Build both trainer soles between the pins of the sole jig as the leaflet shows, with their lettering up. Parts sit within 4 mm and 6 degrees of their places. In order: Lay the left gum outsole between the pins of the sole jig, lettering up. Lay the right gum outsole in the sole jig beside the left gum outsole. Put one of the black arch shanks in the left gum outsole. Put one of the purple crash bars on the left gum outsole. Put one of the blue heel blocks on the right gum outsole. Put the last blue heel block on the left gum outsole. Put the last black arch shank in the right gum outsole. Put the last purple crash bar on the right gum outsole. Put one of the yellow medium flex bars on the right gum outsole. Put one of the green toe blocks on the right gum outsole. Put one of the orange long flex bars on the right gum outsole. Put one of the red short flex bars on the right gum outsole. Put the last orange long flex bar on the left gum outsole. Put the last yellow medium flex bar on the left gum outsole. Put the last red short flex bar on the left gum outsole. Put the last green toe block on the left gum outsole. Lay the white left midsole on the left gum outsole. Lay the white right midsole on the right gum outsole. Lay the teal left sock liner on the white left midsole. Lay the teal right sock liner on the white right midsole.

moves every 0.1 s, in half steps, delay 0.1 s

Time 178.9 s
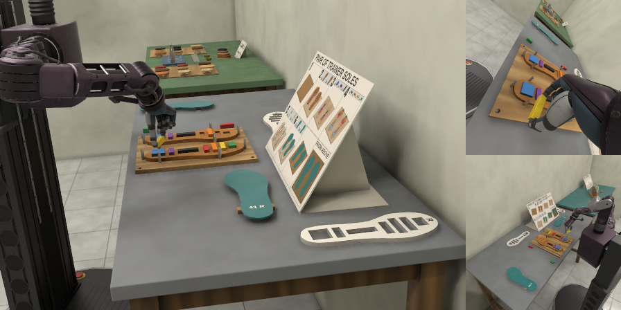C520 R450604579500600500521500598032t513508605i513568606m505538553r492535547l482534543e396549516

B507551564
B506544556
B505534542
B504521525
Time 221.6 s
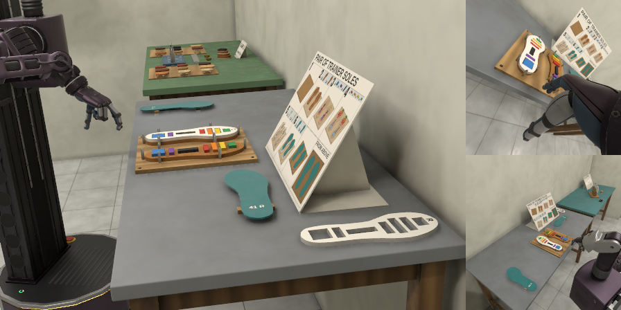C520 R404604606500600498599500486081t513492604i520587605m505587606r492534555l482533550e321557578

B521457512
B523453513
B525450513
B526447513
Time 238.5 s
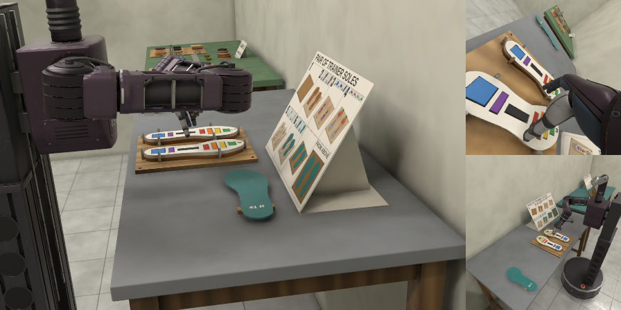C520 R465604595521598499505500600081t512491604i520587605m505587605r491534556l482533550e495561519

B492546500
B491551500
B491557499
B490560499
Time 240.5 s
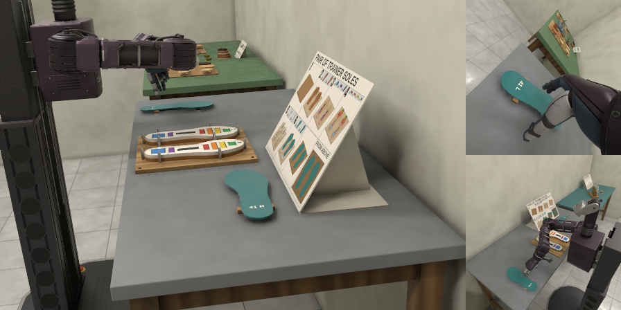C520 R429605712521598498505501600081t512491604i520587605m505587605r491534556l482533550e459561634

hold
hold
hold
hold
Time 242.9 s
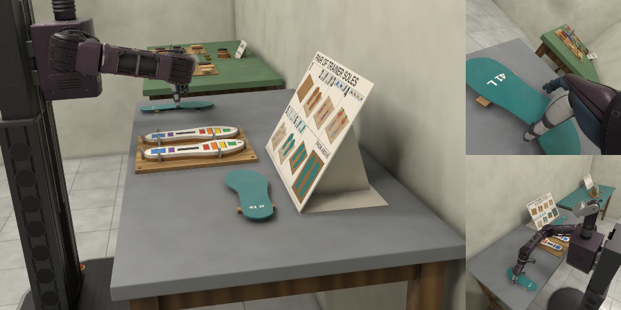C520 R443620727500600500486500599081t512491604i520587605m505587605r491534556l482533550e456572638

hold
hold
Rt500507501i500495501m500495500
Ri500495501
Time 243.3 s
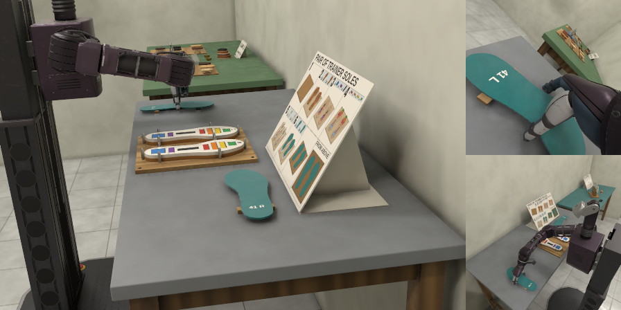C520 R443622727500600500486500599081t512492604i520587605m505587605r491534556l482533550e455573638

Ri500497500m500495500
Rt500503500i500501499m500495500
Rt500503500m500495500
Ri500503498m500495500
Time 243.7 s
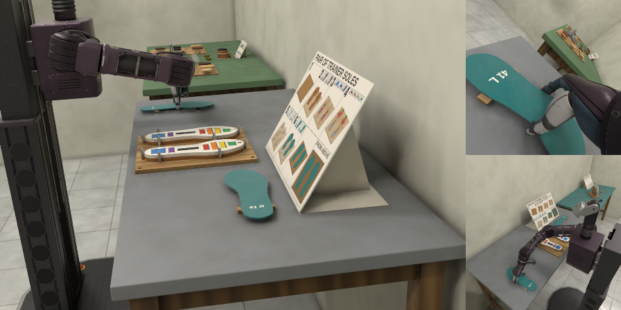C520 R443622727500600500486500599069t513499605i519579607m505580605r491534556l482533550e455573638

Rt500500499i501508498m500499500
Rt500506501i500505499m500498500r500500499
Rt500512501i500501500m500495500r500500497l500500498
Rt500514501i500496501m500493500
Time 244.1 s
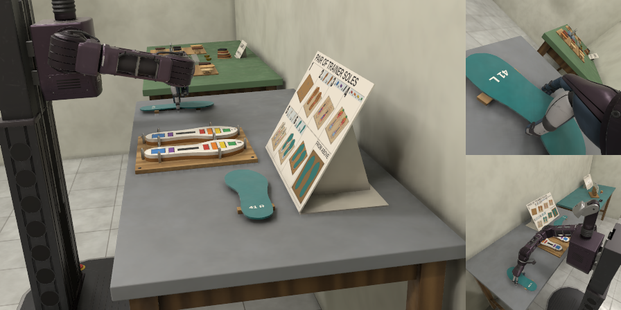C520 R443622727500600500486500599069t513500605i520584606m505579605r491534555l482533550e455573638

Rl501500498
Ri500497500m500490499r500500498l501500498
Ri500498500r500500498
Rt499511500r500500498l500500498
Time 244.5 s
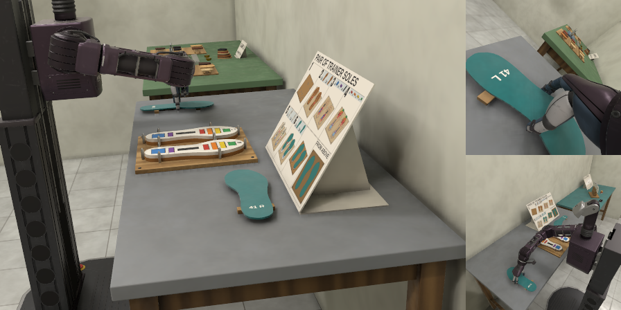C520 R443622727500600500486500599065t513502605i520580607m505580605r492534552l483533547e455573638

Rr500500498l500500498
R498494500
R498474500r500500498l500501498
R500450498
R505422482e518448486
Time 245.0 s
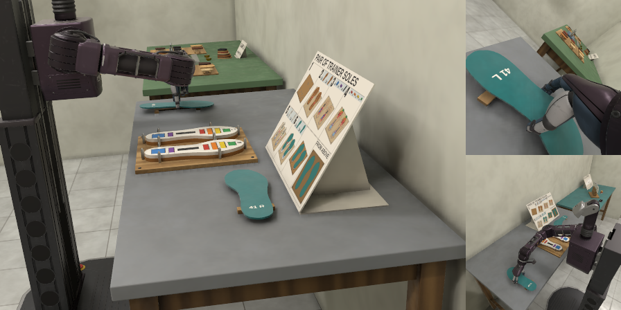C520 R442619727500600500486500599065t513502605i520580607m505580605r492533550l482533544e456572638

R507406463r500501499l500501499
R515426425
R521460394
R526480376
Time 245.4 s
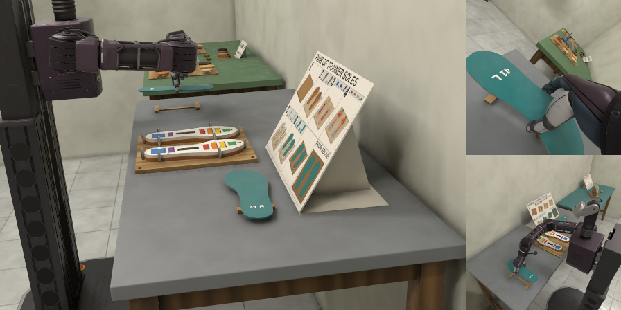C520 R444603718500600500486500599065t513502605i520580607m505580605r492534548l482535543e460562630

R524486374t499511500r500501499
R524488376e500486377
R524490376e488488373
R524494374498502500500
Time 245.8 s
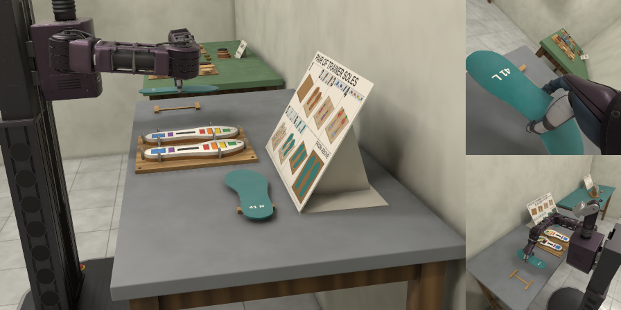C520 R450599692500600501486499599065t513502605i520580607m505580605r492535547l482535543e463561603

R526500374
R526508374
R524512376
R524514374
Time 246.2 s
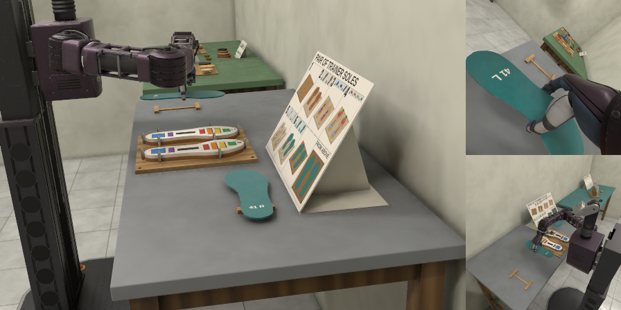C520 R456599665501600501487499599065t513502605i520580607m505580605r492535547l482535543e455561576

R526516376
R526516378e424494412
R525520386e429494431
R515532421e451502459
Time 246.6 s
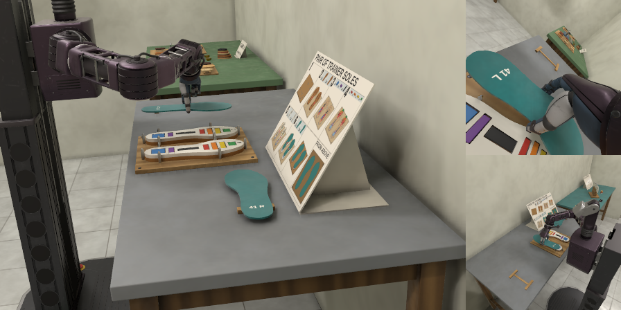C520 R461602638501600501487499599065t513502605i520580607m505580605r492535547l482535543e440561555

R506542458
R502530486
hold
R500502502
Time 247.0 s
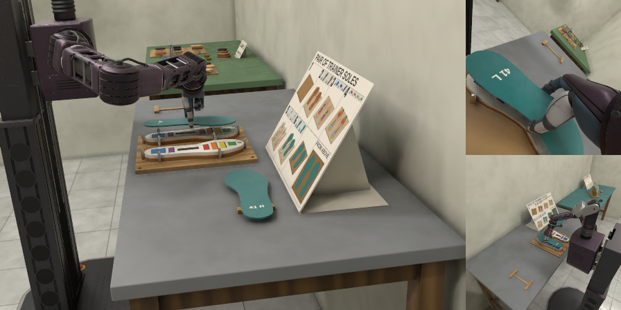C520 R463608626500600500487500599065t513502605i520580607m505580605r492535547l482535543e432562549

hold
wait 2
R499498504
hold
hold
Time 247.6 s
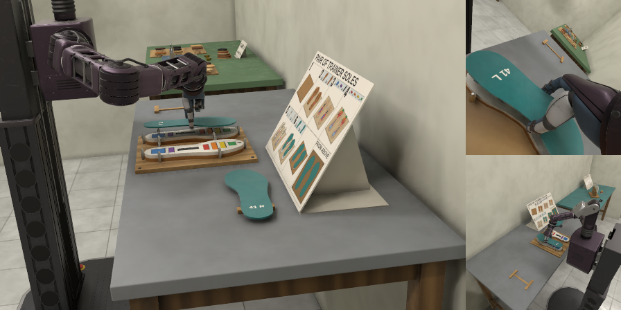C520 R463609626500600500487500599065t513502605i520580607m505580605r492535547l482535543e432562549

hold
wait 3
R498510502500496498500
R497522504501492494500
R499526504
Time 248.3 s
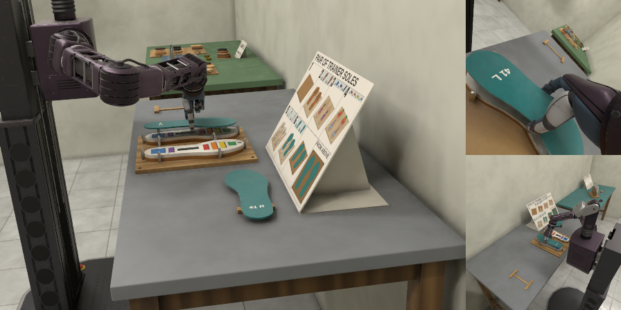C520 R463610627501600500485500599065t513502605i520580607m505580605r492535547l482535543e432563549

R500522502
R498518500
R498514502
R498508502
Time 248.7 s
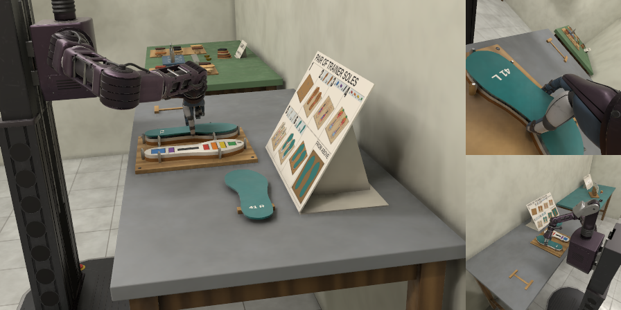C520 R463615627503600501483500599065t513502605i520580607m505580605r492535547l482535543e432565549

hold
hold
R500500502
hold
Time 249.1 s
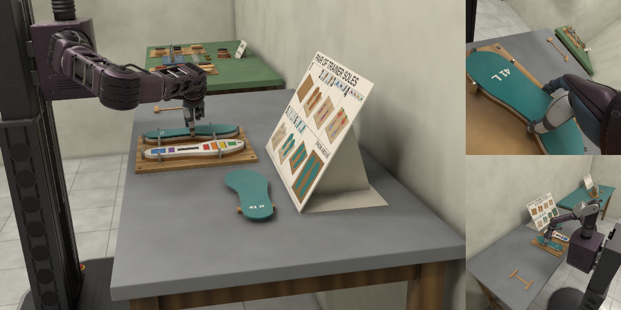C520 R463616627503600501483500599065t513502605i520580607m505580605r492535547l482535543e432565549

hold
Rt499508500m500493500r500501500
R500498502t500503500m500498500
Rt500499500i500501500m500501500r500499500
Rt500497500i500503500m500503500r500499500
Rt500495500i500504499m500505500
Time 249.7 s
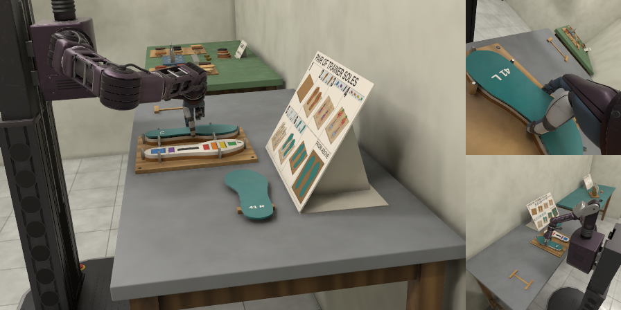C520 R464615627503600501483500599067t513501605i520580607m505581605r492536547l482535543e432565549

Rt500492499i500504499m500506500r500500503l500499503
Rm500504500r500499503
Rr500499506l500498505
Ri500501500l500500503
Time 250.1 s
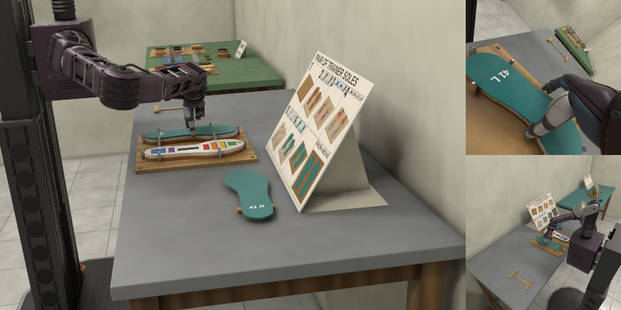C520 R464615627503600501483500599080t513493604i520585606m505587605r492535550l482534545e432565549

R498498502l500500502
R498492502i500501499r500500502l501500502
R500482500t500499500i500502499m500501500
R503464494500502500500l500500501
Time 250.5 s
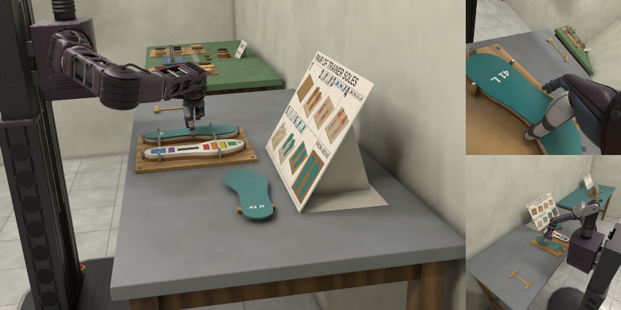C520 R463615627503600501483500599081t512492604i520586606m505587605r492534554l482533548e432565549

R507450483500508500500i500503499l500500501
R519456450500524500500
R534470416498540500500
R543480397500548502500
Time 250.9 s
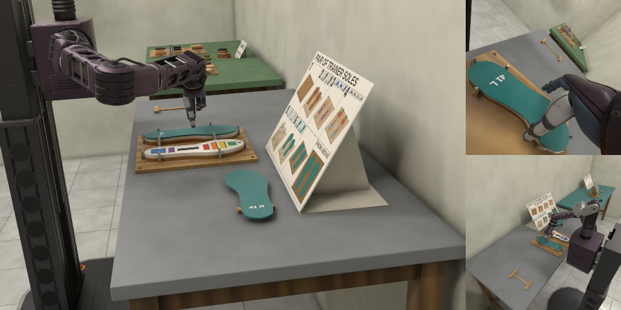C520 R466606621503600500492500600081t512491604i520585606m505588605r492534555l482533550e429561546

R546486393500550502500
R546488393500552500500
R546488393498552500500
R544490393498550500500
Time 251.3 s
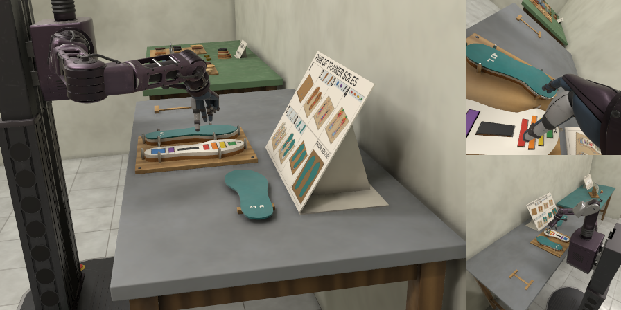C520 R475603598502600500528500596081t512491604i520585606m505588605r492534555l482533550e416557539

R546492391500552500500
R546498391500552500500
R546502393498550500500
R545506395498550500500
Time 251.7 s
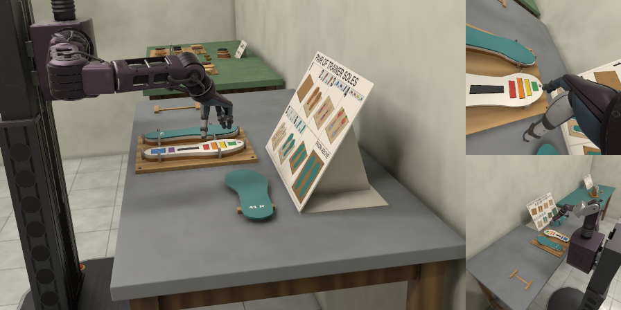C520 R485601574501600500562500578081t512491604i520585606m505588605r492534555l482533550e409555536

R545510395500552500500
R546510393500552500500
R546510393500550500500
R545512397498550500500
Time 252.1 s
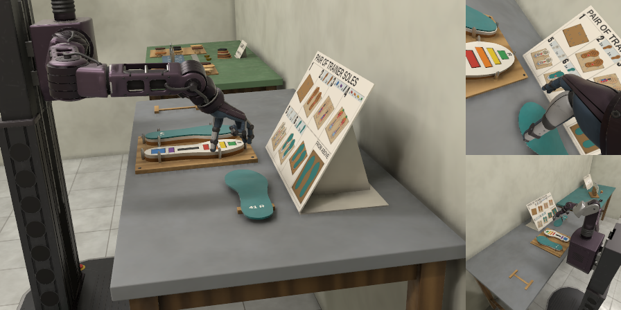C520 R495603551500600500587500549081t512491604i520585606m505588605r492534555l482533550e409555536

R542512403498548500500e536504513
R533514426498536500500e536502513
R523514451498524500500
R513510478498512500500
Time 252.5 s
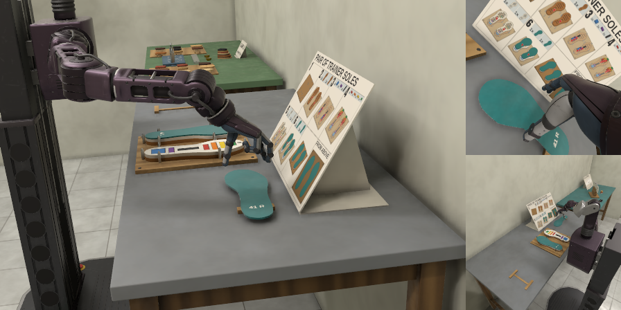C520 R503606530500600500598500518081t512491604i520585606m505588605r492534555l482533550e416557539

hold
hold
hold
R497498504500500500500
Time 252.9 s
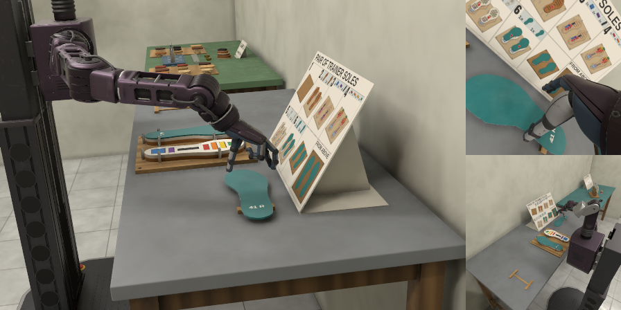C520 R505607527500600500599500513081t512491604i520585606m505588605r492534555l482533550e418557540

R500502502
R500514502
R501528504
R499544506
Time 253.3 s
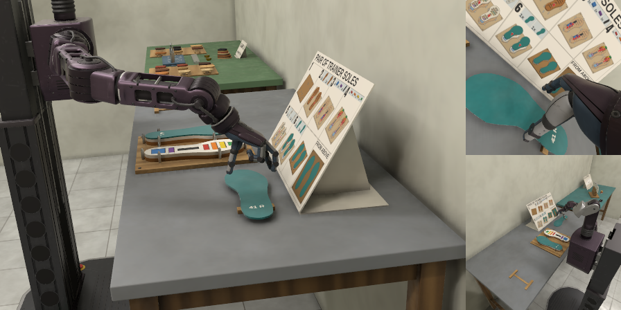C520 R505609527500600500599500513081t512491604i520585606m505588605r492534555l482533550e419558540

R499554504
R500550502
R500534502
R497518504
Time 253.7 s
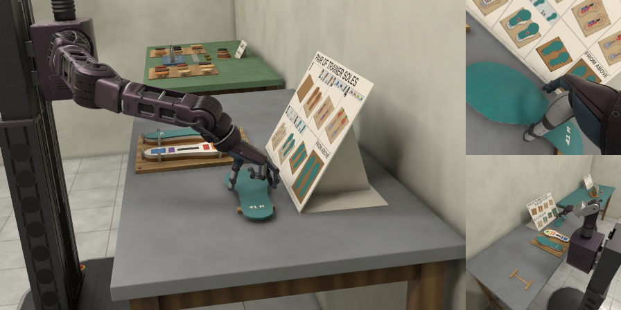C520 R505620527500600500599500513081t512491604i520585606m505588605r492534555l482533550e420561541

hold
hold
Rt500508501i500497500m500495500
Ri500497500
Ri500499499m500495500
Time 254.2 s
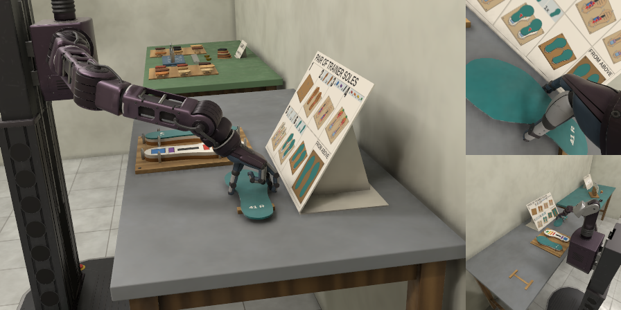C520 R505622527500600500599500513080t513493604i519584606m505587605r492534555l482533550e420562541

R500498502t500499500i501505499m500495500
Rt500499500i501507498m500495500
Rm500495500
Rm500495500
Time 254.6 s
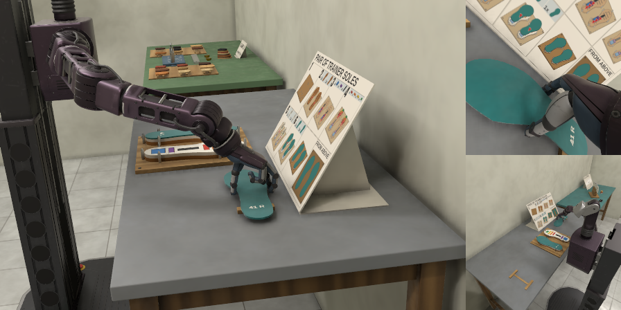C520 R505622527500600500599500513073t513496604i520584606m505580605r492534555l482533550e421562542

Rm500495500
Rm500495500
Rt500502500m500499500
Rt500508501i500498500m500498500l500500499
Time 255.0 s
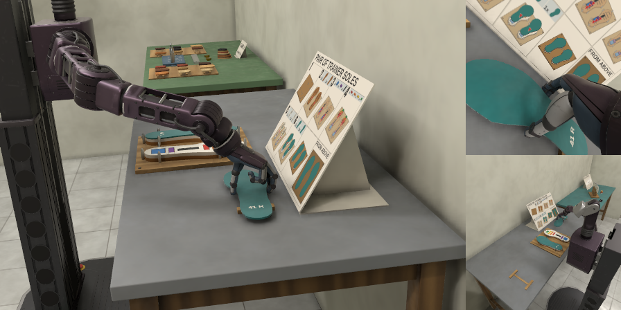C520 R505622527500600500599500513072t513495604i520586605m505575605r492534555l482533550e421562542

Rt500514501i500496501m500496499r500500498l500500498
Rt500515501i500495501m500493499
Rm500492499r500500497l501500498
Ri500498500m500490499l501500498
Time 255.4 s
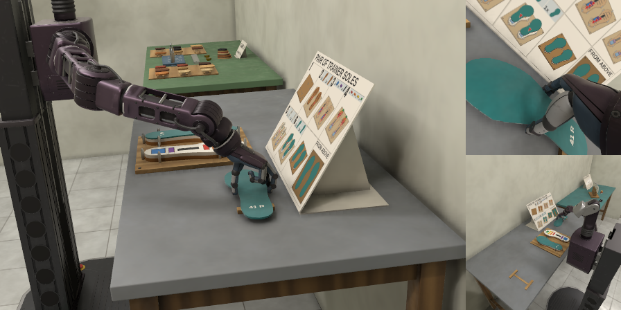C520 R505621527500600500599500513066t513499605i520581607m505576605r492534553l482533548e421562542

Rt500513501r500500498
Rr500500498l500500498
R498494502
R498476502r500500498l500500498
R497450504
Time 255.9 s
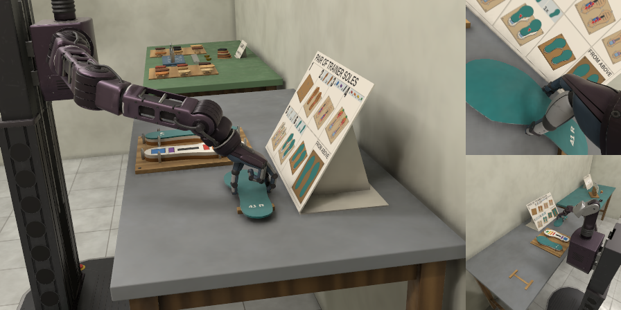C520 R505621527500600500599500513066t513499605i520580607m505575605r492534550l482533546e420562541

R496420512500502500500
R492402527500506500500r499501498l500501499
R481418560500516500500
R470448593500528500500
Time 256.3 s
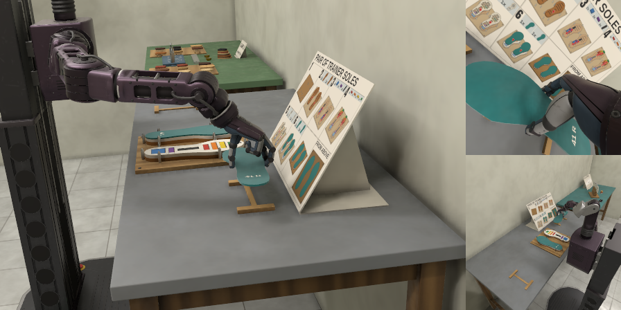C520 R504604531500600500600500509066t513499605i520579607m505575605r492534548l482534544e417557539

R466472612500532500500
R464486620502534500500r500501499l500501499
R466496622502534500500
R466502620502534500500
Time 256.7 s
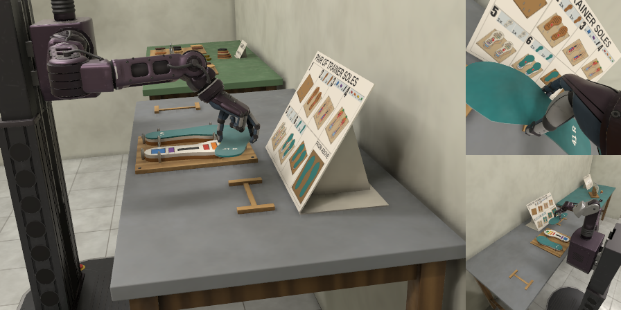C520 R497599555500600499599500486066t513499605i520580607m505575605r491535547l482535543e409554536

R464506622502536500500e542504514
R465510616502534500500e555502522
R474508593500526500500
R482506566502518500500
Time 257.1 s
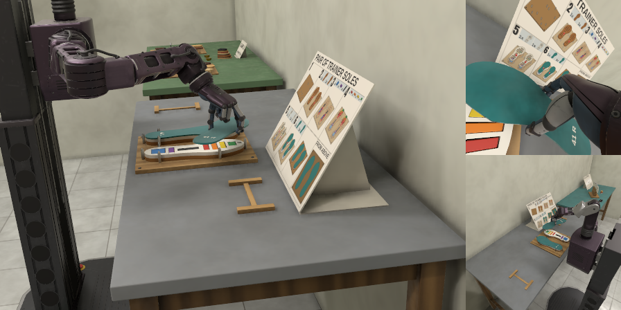C520 R490600579500600500592500462066t513499605i520580607m505575605r492535547l482535543e417555539

R485506550502514502500
R487502531500510502500e528442518
Re509464507
R498500502
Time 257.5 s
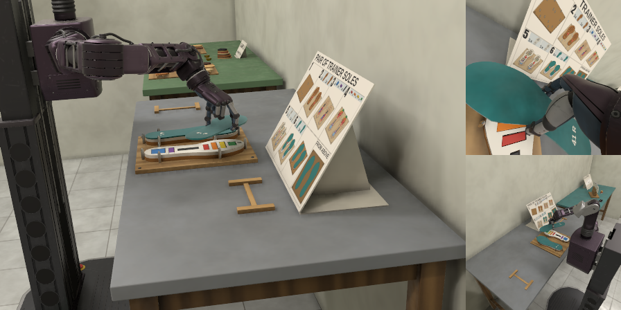C520 R487601588500600500588500453066t513499605i520579607m505575605r492535547l482535543e426547544

hold
hold
B498504497
B494513491
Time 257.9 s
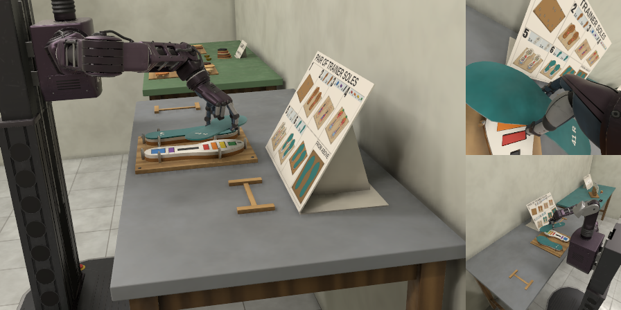C520 R487601588500600500588500453066t513499605i520579607m505575605r492535547l482535543e426545544

B490525483
B486535475
B482545469
B480552464
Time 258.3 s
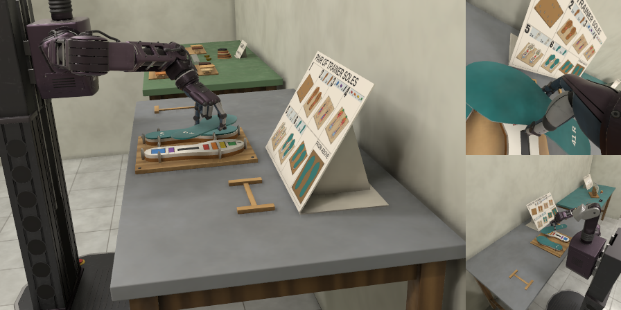C520 R477601592499600500586500448066t513499605i520580607m505575605r492535547l482535543e417545551

Ri500501500r500501500 B478557461
B477559459
B477560458
B477560458
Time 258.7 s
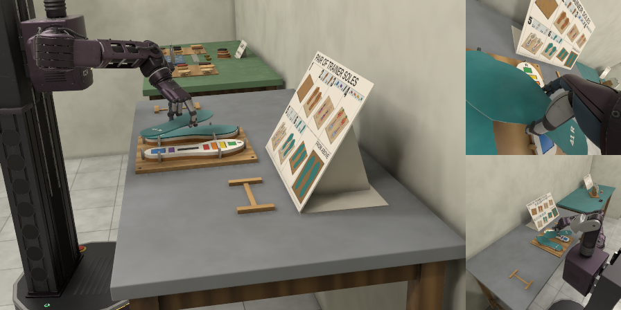C520 R457601603500600500579500439066t513499605i520581607m505575605r492536547l482535543e393545568

B479556461
B481550466
B483542471
B487533477
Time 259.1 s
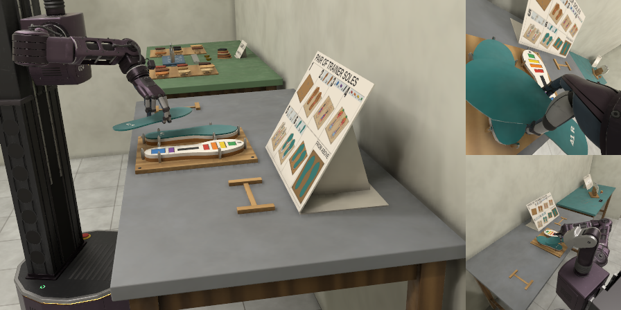C520 R440601615500600500571500430066t513500605i520581607m505575605r492536547l482535543e371545589

B491523483
B495512491
hold
hold
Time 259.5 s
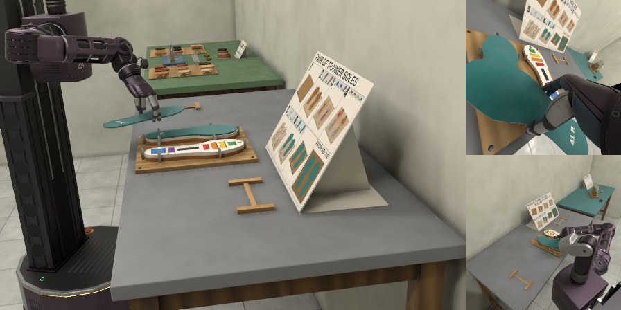C520 R434601620500600500568500427066t513500605i520581607m505575605r492536547l482535543e362545598

hold
hold
hold
hold
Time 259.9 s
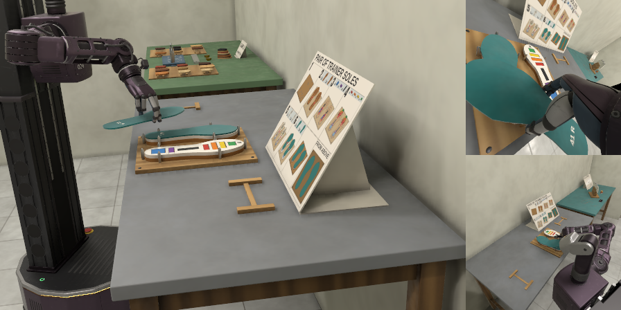C520 R434601619500600500568500427066t513500605i520581607m505575605r492536547l482535543e363545598

hold
R502498500500502500500
R516498490500508500500
R536496475500516500500e531482511
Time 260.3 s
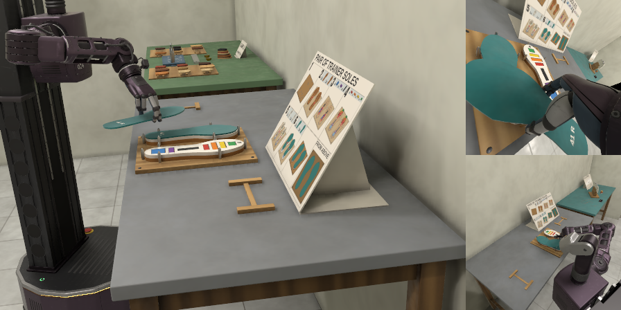C520 R435601619500600500568500426066t513500605i520581607m505575605r492536547l482535543e363545598

R561496454500530500500e554468520
R579492441498540500500t499512500i501498500e569466528
R589496432498544500500e580482536
R591502430498544498500e587498543
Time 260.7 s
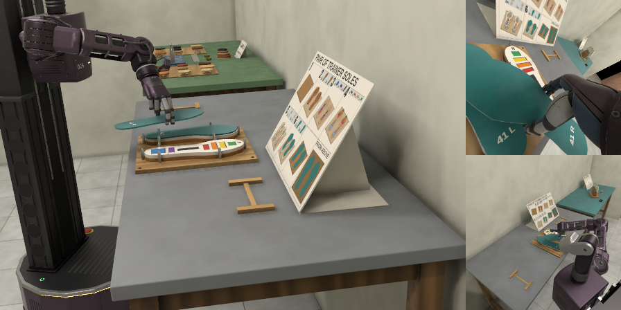C520 R449600608499600500548501413066t513500605i520580607m505575605r492536547l482535543e374540602

R591510430498544498500e595510554
R584516437498542498500
R561526454498530498500
R532532476498516498500
